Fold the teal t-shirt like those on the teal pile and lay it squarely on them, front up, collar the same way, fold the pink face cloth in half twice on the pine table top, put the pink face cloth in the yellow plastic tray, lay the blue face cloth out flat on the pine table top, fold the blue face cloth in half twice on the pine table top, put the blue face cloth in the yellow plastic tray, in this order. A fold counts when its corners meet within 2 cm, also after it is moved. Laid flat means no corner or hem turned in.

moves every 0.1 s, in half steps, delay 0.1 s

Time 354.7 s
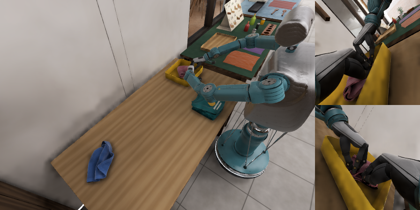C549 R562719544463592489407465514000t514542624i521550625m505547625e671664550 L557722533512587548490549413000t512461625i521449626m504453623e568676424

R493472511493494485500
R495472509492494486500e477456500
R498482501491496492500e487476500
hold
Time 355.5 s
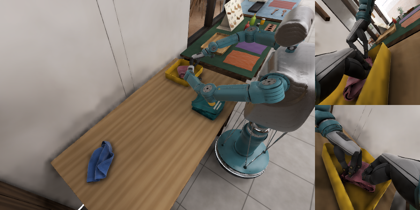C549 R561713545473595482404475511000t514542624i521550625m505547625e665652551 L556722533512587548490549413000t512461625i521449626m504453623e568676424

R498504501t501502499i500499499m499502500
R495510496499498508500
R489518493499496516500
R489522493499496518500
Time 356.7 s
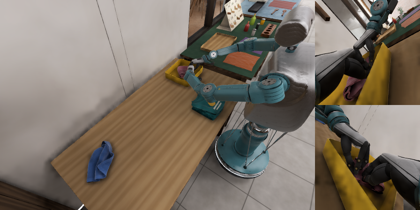C549 R558722543456588481410457508000t514543623i521550625m505547624e669670546 L556722533512587548490549413000t512461625i521449626m504453623e568676424

R500504500
Ri499492497
R500502500
Lt504485495
L500500500495500504500t504491497i500507498m500496501
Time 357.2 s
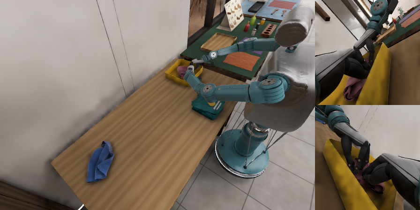C549 R558723543456588481410457508000t514543623i521550625m504547624e669670546 L556722533512587548490549413000t512461625i521449626m504453623e568676424

L502496499491500505500t503502499i501493501m500492501
L500494497489502506500t503511500i500489500m500487502
L499494496491502505500t502513500i499486500m500489501
L496494495491504505500t501512500i500489499m500486501
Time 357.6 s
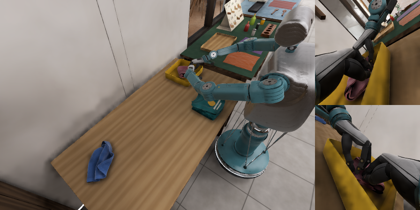C549 R558723543456588481410457508000t514543623i521550625m504547624e669670546 L556721533509590543488544411007t515464624i521442626m504443625e566672425

L495494494491506505500t501509499i500496499m501489500
L494494492491506505500t501506500m501491501
L494492492492508503500t500502500
L490494490492512503500t500499500m500496500
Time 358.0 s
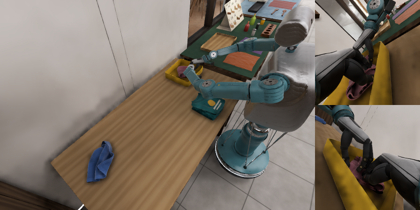C549 R558723543456588481410457508000t514543623i521550625m504548624e669670546 L555720531507593537483537409027t516475624i521435625m505431625e564669425

L485496484492516503500t500493499i500503499m499502499
L481494479492518503500t499498500i500501500m499503500
L480492477494518502500t499498500m500504500
L480490480494510505500t500503501i500498501m500499501
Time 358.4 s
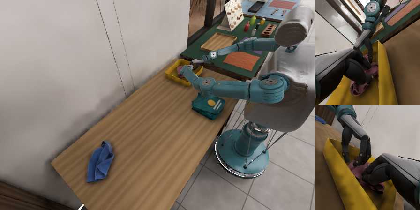C549 R558723543456588481410457508000t514543623i521550625m504548624e669670546 L552719527509595531472532410022t515471624i521436625m504432625e564667427

L477488483493502508500t500497500i500502500m500500499
L477484487493498511500t500500501i500499500m500502500
L479482493494498512500t500498500i500502500m500502500
L484480502494496512500t500494499i500505499m500503500e490470500
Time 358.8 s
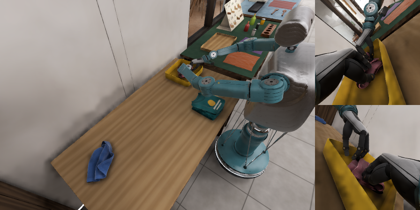C549 R558723543456588481410457508000t514543623i521550625m504548624e669670546 L547716524504596526468526409022t515471624i521436625m504433625e562663426

L489478509495494509500t500501500i500499500
L487478513496488508500t500502500m500501500
L487480515498484507500
L485476517499480506500i500499500
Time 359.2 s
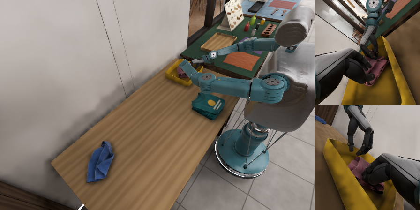C549 R558723543456588481410457508000t514543623i521550625m504548624e669670546 L544712525495597523472521406021t515471624i521436625m504435625e561658426

L486478518499478506500
L491486512
hold
L497500500500498500500
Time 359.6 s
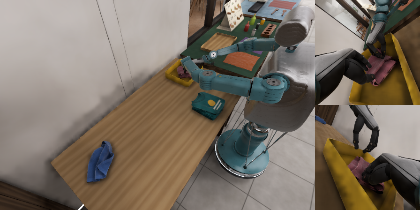C549 R558723543456588481410457508000t514543623i521550625m504548625e669670546 L542708528490597521483519403022t515471624i521435625m504435625e560653428

hold
L500500500
hold
L498502501498500501500
L489508511495496509500
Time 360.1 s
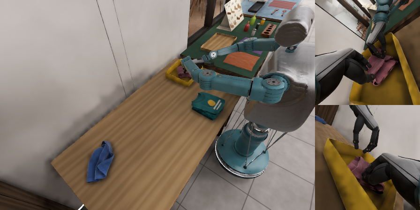C549 R558723543456588481410457508000t514543623i521550625m504548624e669670546 L542708528490597521483519403022t515471624i521435625m504435625e560653428

L479512522490492520500
L475514527490490523500
L478514524492490522500
L483516518495492516500
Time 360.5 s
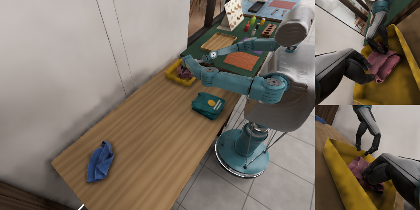C549 R558723543456588481410457508000t514543623i521550625m504548624e669670546 L537710531478596515486512402022t515471624i521435625m504435625e565652435

L489516511496494511500
L495518506
L498518504
L501518502
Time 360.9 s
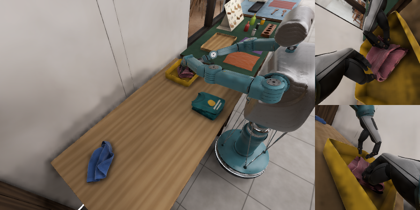C549 R558723543456588481410457508000t514543623i521550625m504548624e669670546 L535713534470595510490507401022t515471624i521435625m504435625e571653441

L500520500
L500520500
L501520502
L502520499
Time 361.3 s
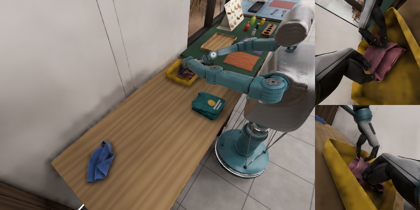C549 R558723543456588481410457508000t514543623i521550625m504548624e669670546 L535717534470595510490508401022t515472624i521435625m504435625e573656442

L502520499
L500512500
L500506500
hold
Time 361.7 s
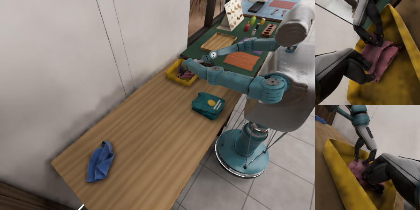C549 R558723543456588481410457508000t514543623i521550625m504548624e669670546 L535721534470595510490508401022t515472624i521436625m504435625e576658444

Lt500499500
hold
R500500500
R500496500
R501490502499500498500
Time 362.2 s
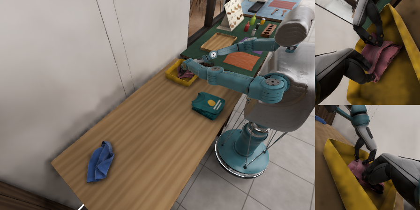C549 R558723543456588481410457508000t514543623i521550625m504548625e669670546 L535721534470595510490508401021t515471624i521435625m504435625e576658444

R501482502499500496500 Lt500500501i500500501
R502476503499500493500
R503470508500498490500
R506468511499498486500
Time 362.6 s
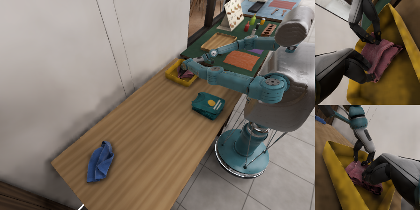C549 R559719544459589480409460508000t514543623i521550625m504548624e668665548 L535721534470595510490508401021t515471625i521435626m504435625e576658444

R508460517498498481500e491452512
R509452521498498478500e490448510
R512446526499496476500m500499499e485448507 Lt500501499i500499499
R512448526499496473500
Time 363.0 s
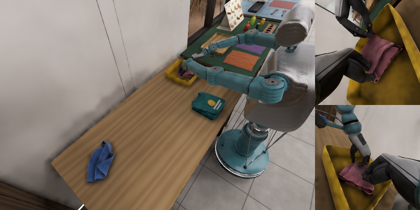C549 R561711547471593479404472507000t514543623i521550625m504548624e667656551 L535721534470595510490508401021t515471625i521436626m504435625e575658444

R508466517498498481500
R502488506t501502500i500497499m500501500
Rt501500500i500498499
hold
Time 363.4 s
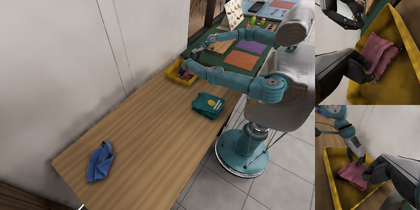C549 R563704550484596478401485506000t514543623i521551626m504549625e664649551 L535721534470595510490508401022t515471624i521435625m504435625e576658444

hold
L500498500
L500496500
Ri500498499 L500492500
L500486500
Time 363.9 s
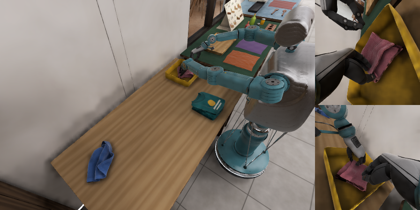C549 R563704550484596478401484506000t515542624i522551625m504549625e664649551 L535721534470595510490508401022t515472624i521435625m504435625e575658443

L500482500i500501500
Rt500500499 L500480500
L501478494500500497500
L500472487502500493500
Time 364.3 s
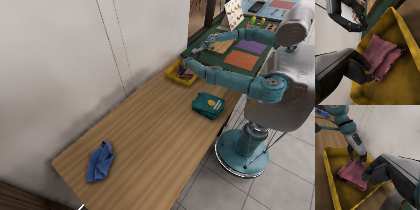C549 R563704550484596478401484506000t515542623i522552625m504549625e664649551 L535717534470595510490508401022t515472624i521435625m504435625e572656442

L500464477503502488500
L500460467502502483500
Rt500501500 L501452459503502478500
L503452458502502476500
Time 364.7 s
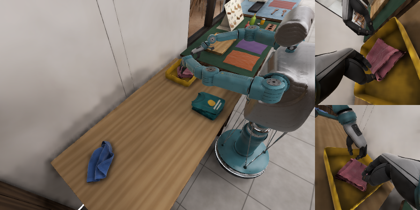C549 R563704550484596478401484506000t515542623i522551625m504549625e664649551 L535710529477597512490510401022t515472624i521436625m504435625e564651434

L502470473501502484500
L501490492501500494500
R500500500
hold
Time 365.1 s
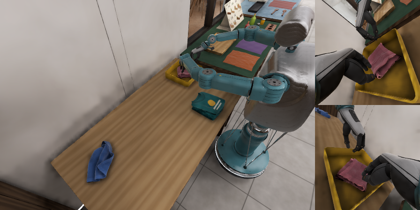C549 R563704550484596478401484506000t515542623i522551625m504549625e664649551 L536703524488598514490512401022t515472624i521436625m504435625e559649426

R502496499503500500500 L500498497t500503500i500496500m500496500
R512482499507504499500t500496501i500503501m500505501 L504484482502492499500t500506500i500493500m500494500
R522468496510508500500t500487501i501512501m500511501 L507468464502484499500
R531460491510508500500t500481501i500518501m500523503 L511460451502480496500e467446437
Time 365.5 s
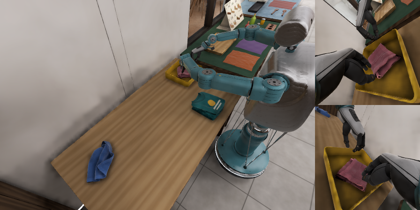C549 R564702550483597480401484506000t515541623i522552625m504550625e666647552 L536702522488598513493513401027t515474624i521432625m504432625e557648424

R533462487510508500500t500484500i499513499m500516500 L512464447502480496500
R533468487509508498500i499511499m500510499 L512470443502480496500
R533472484509508498500 L513472442502480496500
R535474480509510498500t501500501i500503500 L514474439502480496500
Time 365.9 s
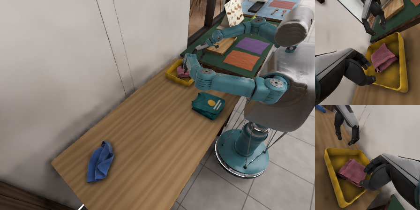C549 R571695548482598489402484511031t514523624i521568625m504569626e673637555 L539695511488598513507514401034t515477624i521429625m504429625e551637410

R538476478509510498500m500501500 L514476436502480496500
R540478477507510499500e532478506 L513478432502478496500
R542480475507510499500e531480504 L512478427504478495500
R545482473506510498500 L514482423504480495500
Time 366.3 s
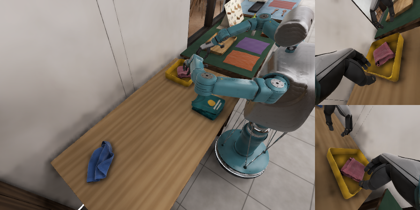C549 R579689544482598497403483517033t515523625i521571625m504571625e681632557 L541689497488598514523516404034t515477624i521429625m504429625e548633396

R547482469504510499500 L514482421502480496500
R550486466504510499500 L515486418502478496500
R552486465506510498500 L516486412502478496500
R552488462504510499500 L516490409504480495500e516498412
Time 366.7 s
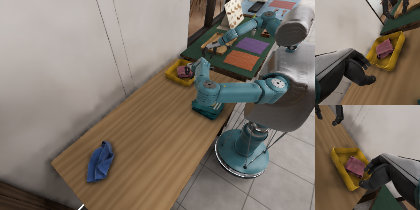C549 R589686538483598502404483524033t515523625i521571625m504571625e688630558 L544685480488598515538518409034t515477624i521429625m504429625e548632379

R549492462504508499500 L516492412504480495500
R532498476 L510496444
R511500491502502499500 L504500482499496498500
L498502501
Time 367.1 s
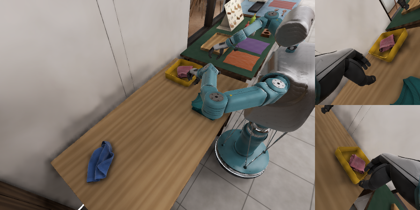C549 R598684531483598506406482529033t515523625i521571625m504571625e693630558 L548683463489598516550519416034t515477624i521429625m504429625e552633363

hold
hold
B500504500
B500509500
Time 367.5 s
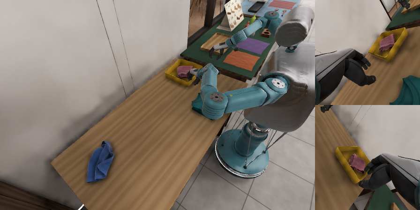C549 R599684531483598507406482529033t515523625i521571625m504571625e692630558 L547684463489598515550519416034t515477624i521429625m504429625e552633363

B500516500
B500522500
B501528500
B501534500
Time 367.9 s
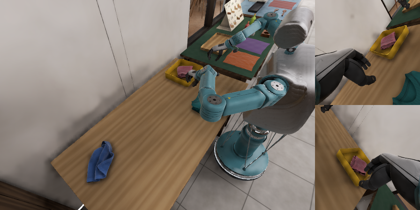C549 R595684526483598507406482529033t515523625i521571625m504571625e688630553 L544684458489598515550518416034t515477624i521429625m504429625e548633358

B501540500
B500545500
B500550500
B501554500
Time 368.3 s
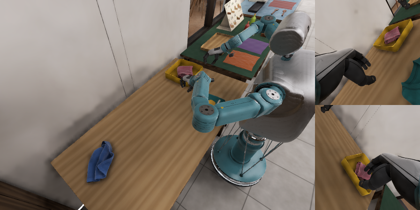C549 R584684513483598507406482529033t515523625i521571625m504571625e678630539 L533684445489598515550518416034t515477624i521429625m504429625e537633345

B501558500
B501562500
B501565500
B501567500
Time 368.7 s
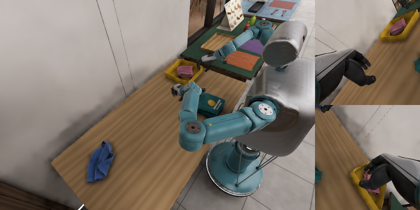C549 R568684492483598507406482529033t515523625i521571625m504571625e662630519 L517684425489598515550518416034t515477624i521429625m504429625e521633325

B501569500
B501570501
B501571501
B501571500
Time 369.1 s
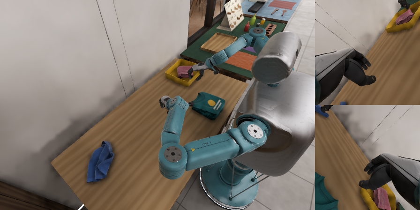C549 R548684468483598507406482529033t515523625i521571625m504571625e642630495 L497684401489598515550518416034t515477624i521429625m504429625e502633301

B501570500
B501569500
B501568500
B501566500
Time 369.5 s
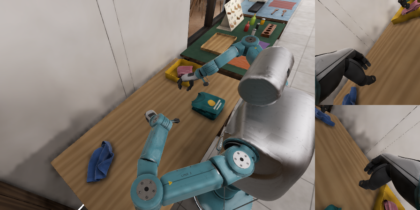C549 R529684443483598507406482529033t515523625i521571625m504571625e623630471 L478684376489598515550518416034t515477624i521429625m504429625e482633276

B501563500
B501559500
R501500502 B501555500
B501551500
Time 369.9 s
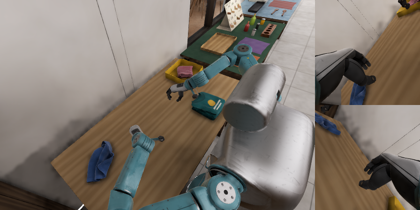C549 R511684421483598507406482529033t515523625i521571625m504571625e605630448 L460684353489598515550518416034t515477624i521429625m504429625e464633254

B501547500
B501542500
B501537500
B500531500
